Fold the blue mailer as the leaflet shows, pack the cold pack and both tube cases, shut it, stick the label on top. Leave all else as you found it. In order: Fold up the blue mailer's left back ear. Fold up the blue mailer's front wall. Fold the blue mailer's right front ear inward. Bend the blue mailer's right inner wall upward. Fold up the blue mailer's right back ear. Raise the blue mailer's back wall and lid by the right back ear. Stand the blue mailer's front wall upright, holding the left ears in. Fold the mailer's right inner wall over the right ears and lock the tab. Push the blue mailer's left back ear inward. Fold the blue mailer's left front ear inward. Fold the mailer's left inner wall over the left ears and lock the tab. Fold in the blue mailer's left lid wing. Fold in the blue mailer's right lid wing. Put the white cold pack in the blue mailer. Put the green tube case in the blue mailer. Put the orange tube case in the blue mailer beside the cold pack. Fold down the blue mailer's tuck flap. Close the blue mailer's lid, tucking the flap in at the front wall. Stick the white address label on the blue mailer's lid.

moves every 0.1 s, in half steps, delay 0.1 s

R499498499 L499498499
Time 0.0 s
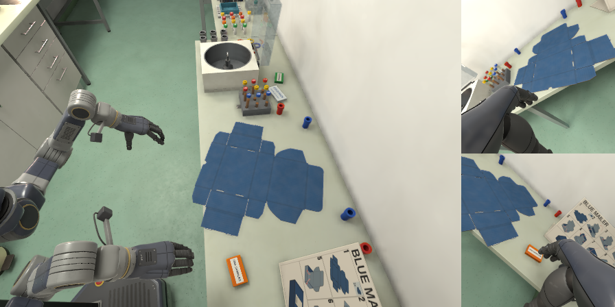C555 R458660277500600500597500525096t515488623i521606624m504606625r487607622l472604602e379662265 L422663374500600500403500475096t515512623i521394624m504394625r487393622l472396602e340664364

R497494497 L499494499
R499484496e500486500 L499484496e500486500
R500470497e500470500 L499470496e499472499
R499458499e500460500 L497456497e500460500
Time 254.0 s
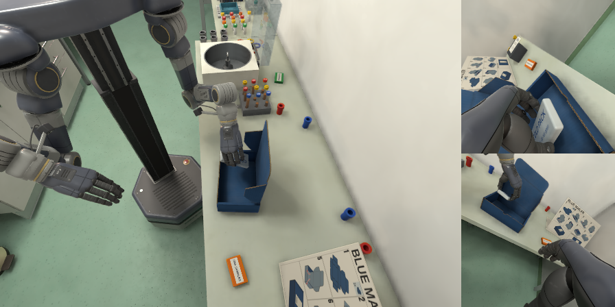C555 R407646319509600499599491491096t515488623i521606624m504606625r488607622l472604602e355662351 L502676368520598503503496600051t516491624i521424626m504427625r488433621l473431609e459667445

L503542506
hold
L500500503
hold
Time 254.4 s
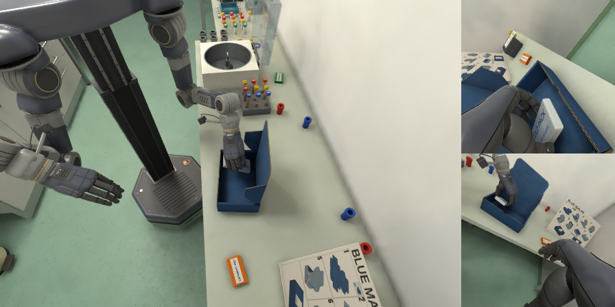C555 R407646319509600499599491491096t515488623i521606624m504606625r488607622l472604602e355662351 L503686369521598503503497600051t516491624i521424626m504427625r488433621l473431609e453668447

L499500501
L499514501500500494500
L500530503499500490500
L501534501496502487500
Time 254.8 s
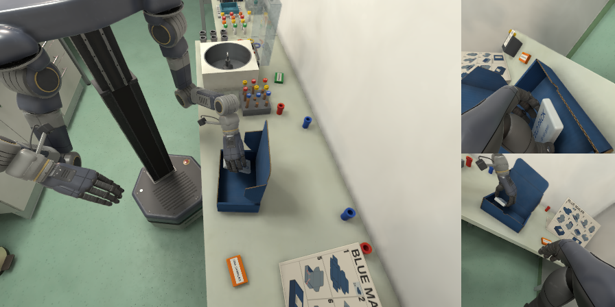C555 R407646319509600499599491491096t515488623i521606624m504606625r488607622l472604602e355662351 L504689369524597503503497600051t516491624i521424626m504427625r488433621l473431609e449668448

L501534501496500487500
L500534503498500491500
L499532501499500493500
L499528501498500491500
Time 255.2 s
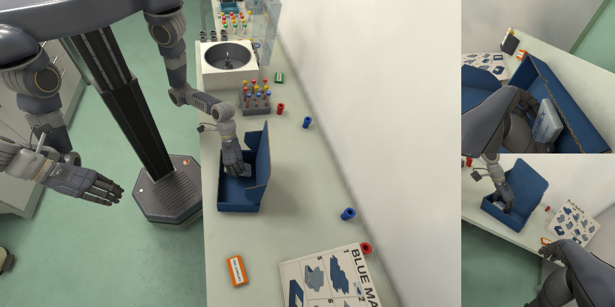C555 R407646319509600499599491491096t515488623i521606624m504606625r488607622l472604602e355662351 L504697369531595501503498600051t516491624i521424626m504427625r488433621l473431609e443668450

L496528501498500491500
L497530503499500493500t500473496
L500530503500500494500
L500518503500500497500
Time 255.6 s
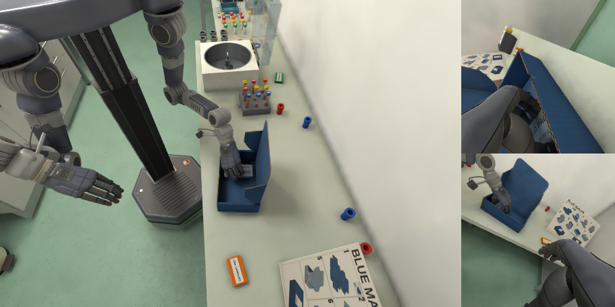C555 R407646319509600499599491491096t515488623i521606624m504606625r488607622l472604602e355662351 L504702369537593500503499600051t515492624i521425626m504427625r488433621l473431609e438667451

Lm501506499
L500508503
hold
Lt500479498i500514497m500505500
Lt500493500i500505499m500502500
Lt500501500i500499500m500499500r500499500l500499500
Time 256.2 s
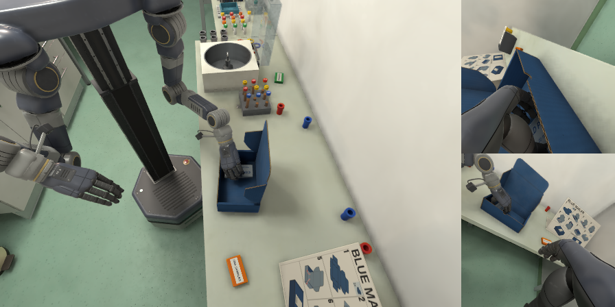C555 R407646319509600499599491491096t515488623i521606624m504606625r488607622l472604602e355662351 L504703369538592499503500600052t515493624i521425626m504428624r488433621l473431609e437667451

Lt500502500i500498500m500497500r500497500l500497500
Lt500502500i500496500m500496501r500496500l500496500
Lt500503500i500495500m500494501r500495500l500495500
Lt500509499i500485499m501485501r500480500l500482500
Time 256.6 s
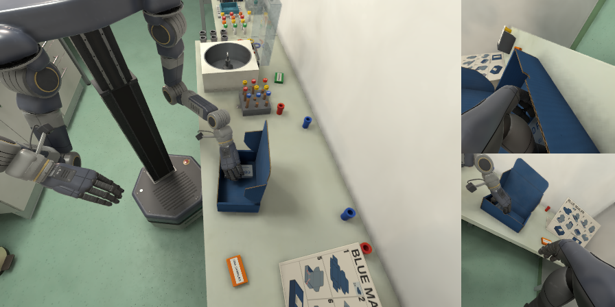C555 R407646319509600499599491491096t515488623i521606624m504606625r488607622l472604602e355662351 L504704369537593500503499600059t515496624i521421626m504424624r488429621l472427609e437667451

Lt500506500m501483501r500481500l500480499
Lt500501500i500488499m500488500
Lt500496500i500497500m500496500r500494500
Lt500496500
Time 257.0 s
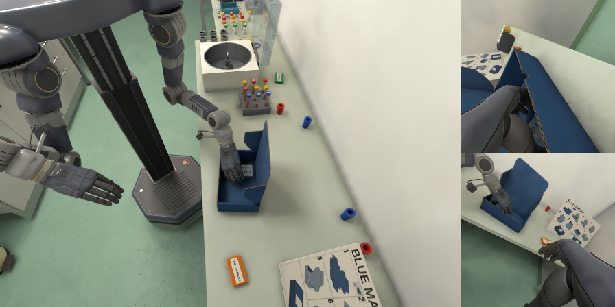C555 R407646319509600499599491491096t515488623i521606624m504606625r488607622l472604602e355662351 L504704369537593500503499600078t515500624i521407625m504408625r488410622l472407608e437667451

Li500502500
L500494503i500501500
L499468501501500507500
L499438499501500513500
L499420496501500516500
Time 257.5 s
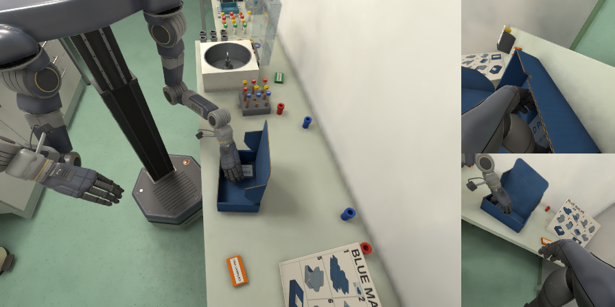C555 R407646319509600499599491491096t515488623i521606624m504606625r488607622l472604602e355662351 L504699369534594500503499600075t515498624i521409625m504409625r488409622l472407608e441668450

L495416497502500517500
L483416502502500517500
L468420510501500516500
L448438523498500515500
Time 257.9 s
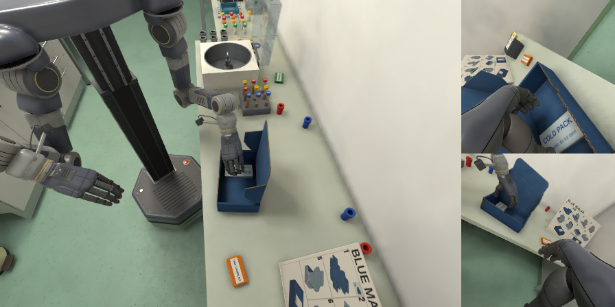C555 R407646319509600499599491491096t515488623i521606624m504606625r488607622l472604602e355662351 L501681369522598501503498600075t515498624i521408625m504409625r488409622l472407608e453668446

L436458533495500515500
L455478524495500510500
hold
L499500501
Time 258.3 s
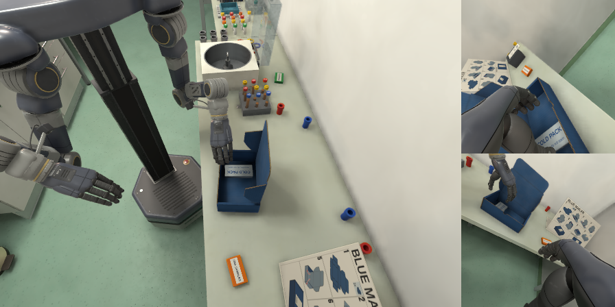C555 R407646319509600499599491491096t515488623i521606624m504606625r488607622l472604602e355662351 L490673373514599498503501600075t515498624i521408625m504409625r488409622l472407608e448668448

hold
L501500507500498500500t500503500i500497500m500497500r500496500l500497499
L503496543500484500500t500511500i500489500m500488500r500488500l500492496
L507492580500472503500t500513499i500489500m500486500l500492496
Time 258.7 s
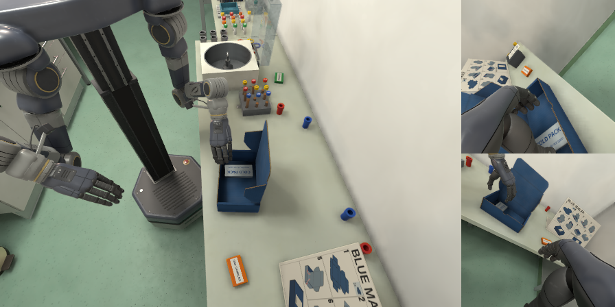C555 R407646319509600499599491491096t515488623i521606624m504606625r488607622l472604602e355662351 L490674375514599499501501600078t515500624i521407625m504407625r488406622l472406607e445668449

L507492595500466503500t500510499m500489500r500492500l500493496
L509492594500466503500i500496499r500495500l499494497
L514492584500468503500l499494497
L520494573500468503500
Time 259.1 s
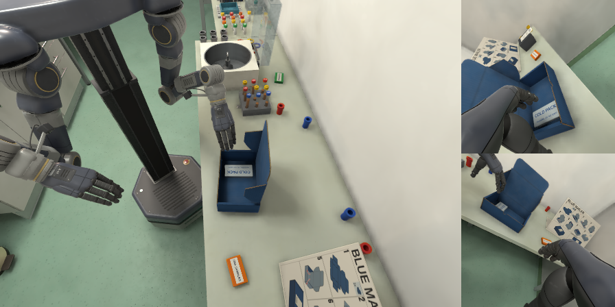C555 R407646319509600499599491491096t515488623i521606624m504606625r488607622l472604602e355662351 L492672392512599501479502598096t515512623i521396625m504394625r487395622l473400605e431666451

L531494561501466501500
L541492555501466501500
L548492548501464501500
L553492541501464501500
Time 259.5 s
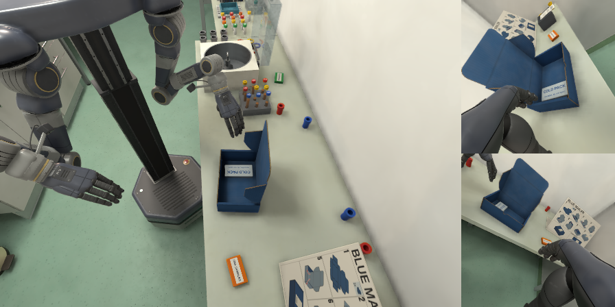C555 R407646319509600499599491491096t515488623i521606624m504606625r488607622l472604602e355662351 L498670407510599503455501589096t515512623i521394624m504394625r487394622l472396602e427665449

L555492537500464500500
L553492536500464500500
L550494535500466500500
L550494535500466500500
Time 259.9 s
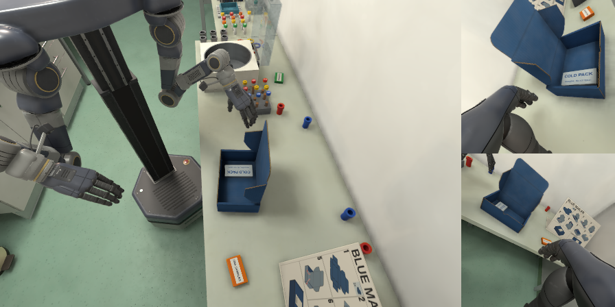C555 R407646319509600499599491491096t515488623i521606624m504606625r488607622l472604602e355662351 L511669416507600506429501571096t515512623i521394624m504394625r487394622l472396602e436667447

L550492535500466500500
L552492534500466500500
L552492534500466500500
L550492535500466500500
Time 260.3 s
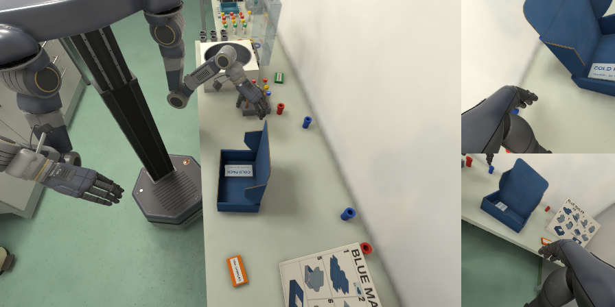C555 R407646319509600499599491491096t515488623i521606624m504606625r488607622l472604602e355662351 L523667423505600507413500550096t515512623i521394624m504394625r487394622l472396602e446668446

L550492535500466500500
L549492534500466500500e545498505
L546494534501466499500e542496508
L545496535501468499500
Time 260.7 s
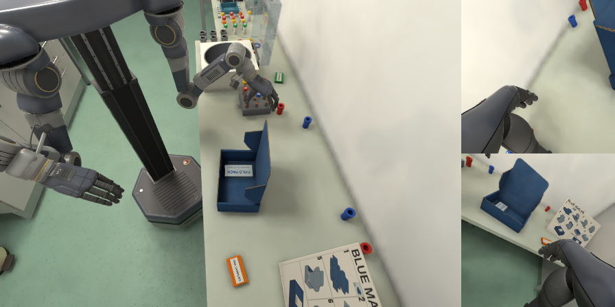C555 R407646319509600499599491491096t515488623i521606624m504606625r488607622l472604602e355662351 L534666431502600508403500526096t515512623i521394624m504394625r487394622l472396602e456667447

L543498534500468500500
L542500532500466500500
L541502533500464500500
L540504536500464500500
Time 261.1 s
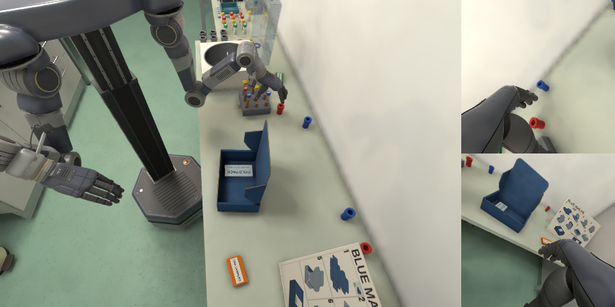C555 R407646319509600499599491491096t515488623i521606624m504606625r488607622l472604602e355662351 L543666437500600509400500503096t515512623i521394624m504394625r487394622l472396602e462667447

L538506536501464499500
L536506535500466497500
L535506533499466499500
L533506534500466500500
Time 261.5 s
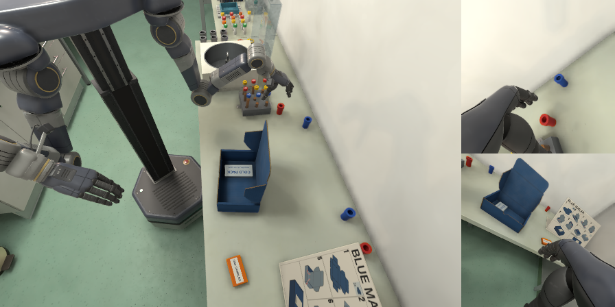C555 R407646319509600499599491491096t515488623i521606624m504606625r488607622l472604602e355662351 L552667445498600508403500476096t515512623i521394624m504394625r487394622l472396602e469665447

L535506533501466499500
L536506535501466499500
L536508537500464500500
L535508539500462500500
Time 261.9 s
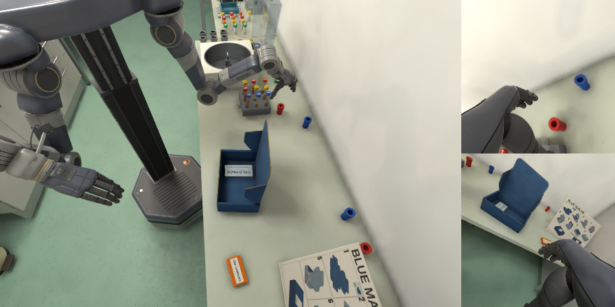C555 R407646319509600499599491491096t515488623i521606624m504606625r488607622l472604602e355662351 L561669453495600507414500448096t515512623i521394624m504394625r487394622l472396602e478661447

L534510542501462499500
L531514547501464499500
L526518550500468500500
L518520553500470500500
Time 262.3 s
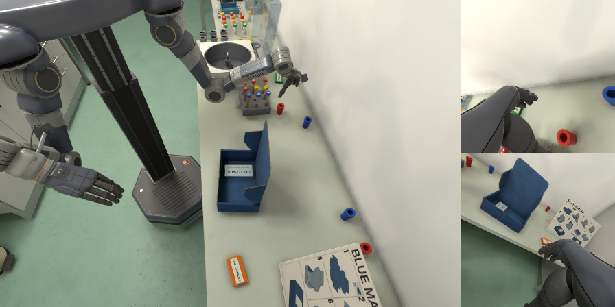C555 R407646319509600499599491491096t515488623i521606624m504606625r488607622l472604602e355662351 L568672463493600506432500426096t515512623i521394624m504394625r487394622l472396602e485657447

L511526560501472499500
L506530567501474499500
L503536572500474500500e509494522
L503536578501472499500
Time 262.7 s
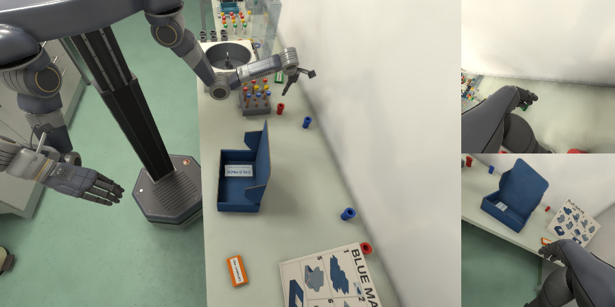C555 R407646319509600499599491491096t515488623i521606624m504606625r488607622l472604602e355662351 L571678474492600505447500415096t515512623i521394624m504394625r487394622l472396602e488656448

L501538579501470499500
L503538578500470497500
L503536578500472497500
L501534574500474500500
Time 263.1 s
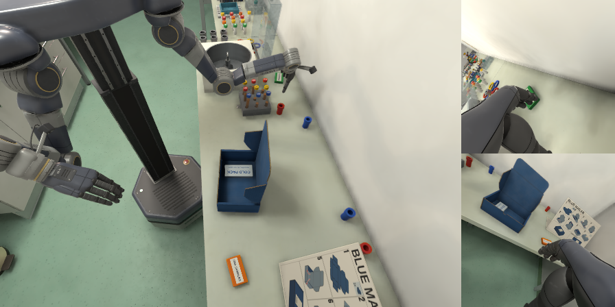C555 R407646319509600499599491491096t515488623i521606624m504606625r488607622l472604602e355662351 L572687494492600503470500404096t515512623i521394624m504394625r487394622l472396602e492652454

L500520545500484500500
L499506514
L497498500501500499500
hold
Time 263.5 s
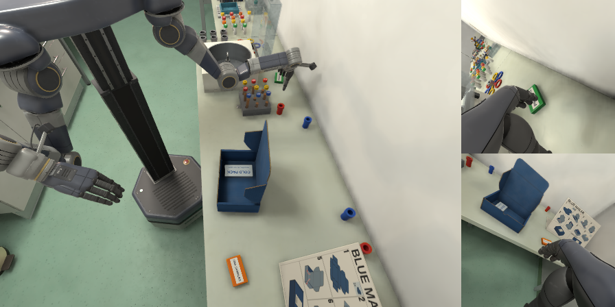C555 R407646319509600499599491491096t515488623i521606624m504606625r488607622l472604602e355662351 L572692502491600502480500402096t515512623i521394624m504394625r487394622l472396602e495650456

L497498503
L497504527501500501500
L497512554
L496514565501502501500
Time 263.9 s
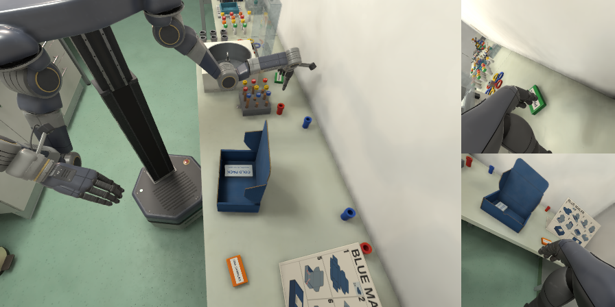C555 R407646319509600499599491491096t515488623i521606624m504606625r488607622l472604602e355662351 L572692506491600503480501402096t515512623i521394624m504394625r487394622l472396602e495649459

L493514565500502503500
L495512561501500501500
L495514555501500501500
L494512551
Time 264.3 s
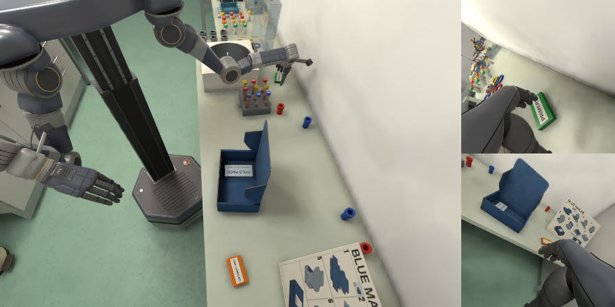C555 R407646319509600499599491491096t515488623i521606624m504606625r488607622l472604602e355662351 L572696518489599503479501402096t515512623i521394624m504394625r487394622l472396602e497646463

L493512546
L492514539
L494510532
L495506518
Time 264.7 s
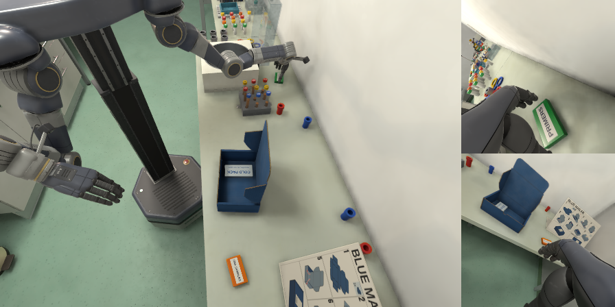C555 R407646319509600499599491491096t515488623i521606624m504606625r488607622l472604602e355662351 L570699529488599503479501402096t515512623i521394624m504394625r487394622l472396602e499642469

hold
L497498500
hold
L499500501t500491501i500504501m500504500r500504500l500503502
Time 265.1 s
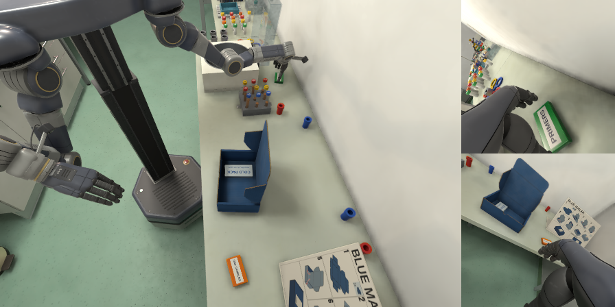C555 R407646319509600499599491491096t515488623i521606624m504606625r488607622l472604602e355662351 L570700531489599503479501402096t515512623i521394624m504394625r487394622l472396602e499642470

L499514501m500505500
L500526503500498500500t500492501i500507501m500505500l500503502
L501526501t500494500i500506500m500505500r500504499l500504502
L500516500t500494500i500505500m500505500
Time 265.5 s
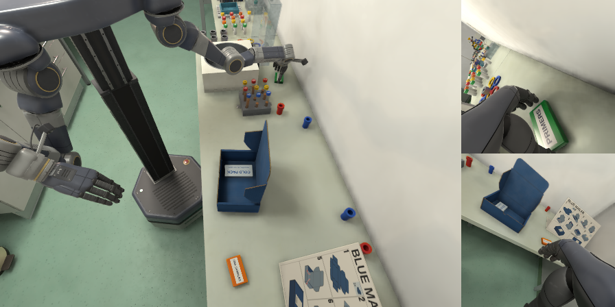C555 R407646319509600499599491491096t515488623i521606624m504606625r488607622l472604602e355662351 L571705531488599503480501402086t515502624i521402626m504399625r488398622l472400605e500640471

L497506500t500494500i500504500m500505500r500504500l500503502
Lt500500501i500499500m500505500r500506500
Lt500498500i500501500m499500500r500507500l500503501
Lt500487501i500506501m500502500r500506500l500504502
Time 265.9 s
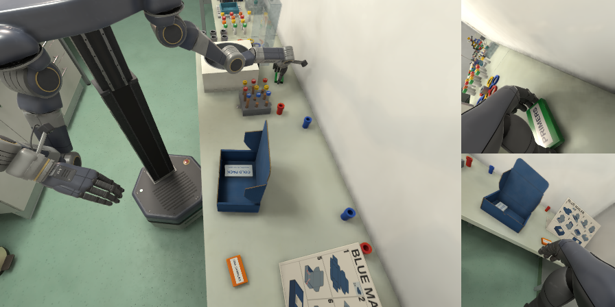C555 R407646319509600499599491491096t515488623i521606624m504606625r488607622l472604602e355662351 L571706531488599503480501402084t515502624i521403625m504404625r488405621l472405607e500639471

Lt501476499i500511501m500503500r500502500
Lt501471498i500513501m500506500r500503501
hold
L497496500t500474499i500514502m500507501
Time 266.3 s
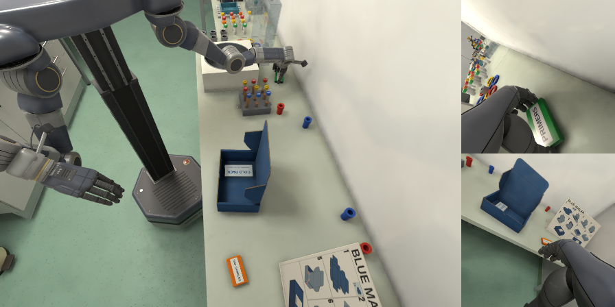C555 R407646319509600499599491491096t515488623i521606624m504606625r488607622l472604602e355662351 L571706531488599503480501402080t516498624i521403625m504403625r487404622l472407608e500640471

L497484500i500515502m500508500
L499470496t499475499r501504500
L500462476
L501464453
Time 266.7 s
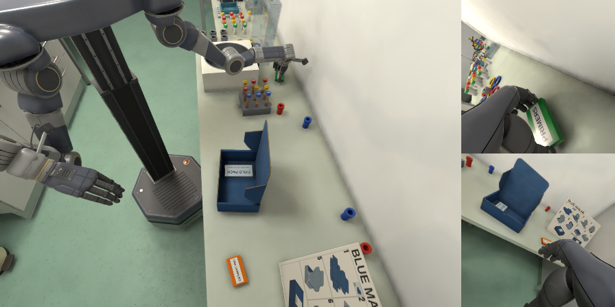C555 R407646319509600499599491491096t515488623i521606624m504606625r488607622l472604602e355662351 L571701529489599503480501402080t515498624i521404625m504404625r488404621l472407608e499642469

L501466441
L501466435
L501468429
L502468424
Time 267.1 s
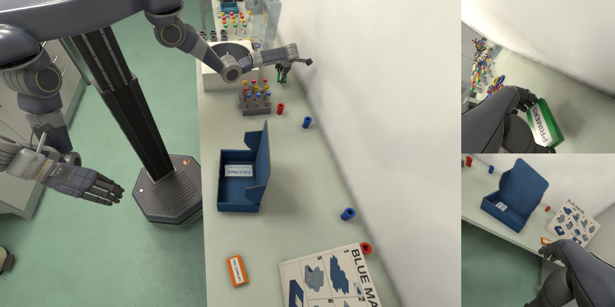C555 R407646319509600499599491491096t515488623i521606624m504606625r488607622l472604602e355662351 L572694514489599503480501402080t515498624i521404625m504404625r488404621l472407608e497647461

L499466421
L498462419
L496458418
L496456418
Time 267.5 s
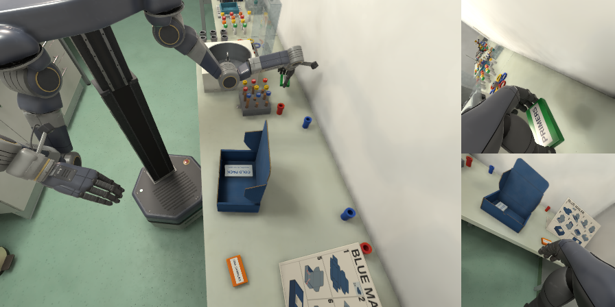C555 R407646319509600499599491491096t515488623i521606624m504606625r488607622l472604602e355662351 L572686496489599503480501402080t515498624i521404626m504404625r488404621l472407608e496650454

L495456416
L495458422
L496472453
L496488487
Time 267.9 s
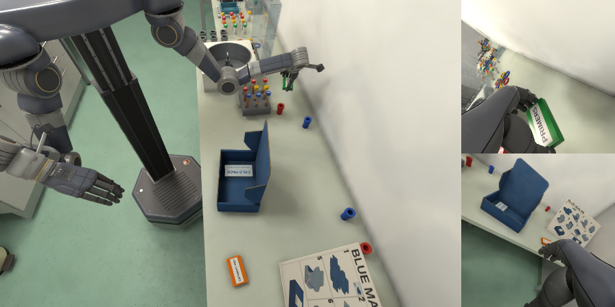C555 R407646319509600499599491491096t515488623i521606624m504606625r488607622l472604602e355662351 L571678481489599504480501402080t515498624i521404626m504404625r488404621l472407608e496650448

hold
hold
hold
hold
